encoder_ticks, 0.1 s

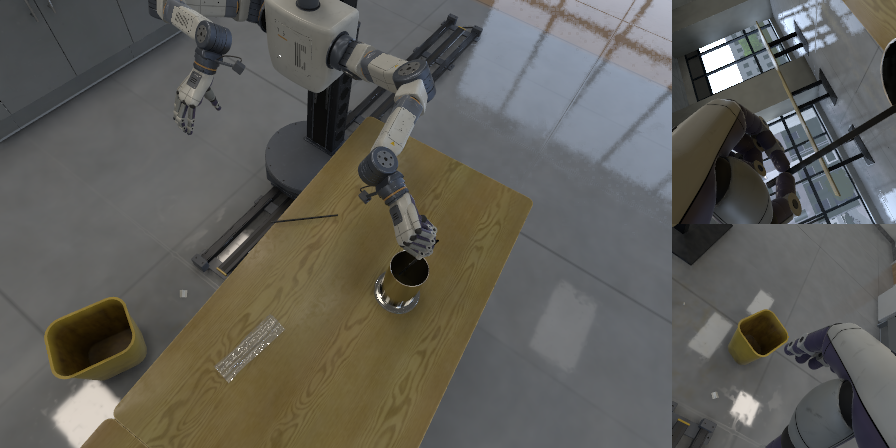R joints 112 13 -85 87 -104 91 -107, 574 33 967, 0 0 -100, 100 0 0, 96, tips 15 -12 123, 21 106 124, 4 106 125, -13 107 122, -28 104 102. L joints -39 128 27 57 54 -61 0, 568 771 1051, -32 88 -35, -94 -33 3, 0, tips 18 -36 106, 19 -53 108, 6 -44 65, -10 -42 57, -22 -41 52. Torso joints 465. Base. Camera 1084 791 1858, -45 -25 -86, -59 81 8
3325,2197,1084,3036,859,3083,831,96,15,-12,123,21,106,124,4,106,125,-13,107,122,-28,104,102,1601,3500,2354,2693,2665,1356,2050,0,18,-36,106,19,-53,108,6,-44,65,-10,-42,57,-22,-41,52,465,0,0,2048

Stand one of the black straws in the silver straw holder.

3324,2197,1084,3036,859,3083,830,96,15,-12,123,21,106,124,4,106,125,-13,107,122,-28,104,102,1578,3481,2341,2736,2635,1356,2119,0,18,-40,105,20,-49,105,6,-45,65,-11,-42,57,-21,-41,52,465,0,0,2048
